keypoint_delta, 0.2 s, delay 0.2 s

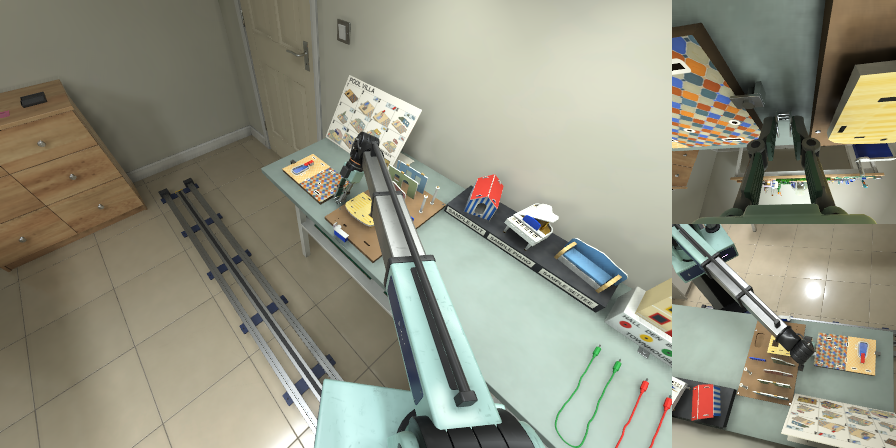R 16 775 795, -41 87 -28, 57 0 -82, 19. Base. Camera 789, 0 77 64, 100 0 0

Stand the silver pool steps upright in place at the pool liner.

R498484501511500487489500517 B500500500
